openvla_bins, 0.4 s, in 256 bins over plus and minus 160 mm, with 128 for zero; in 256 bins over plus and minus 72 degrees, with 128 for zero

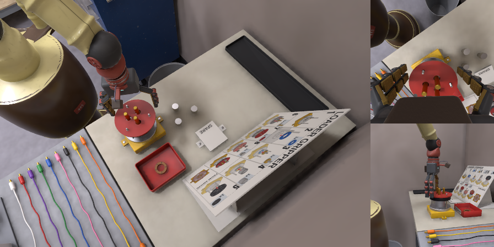R -170 -52 776, 6 42 91, 99 -12 -1, 132. Base. Camera 784, -5 -41 -91

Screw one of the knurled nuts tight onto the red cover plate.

128 108 86 127 123 118 178 128 128 128
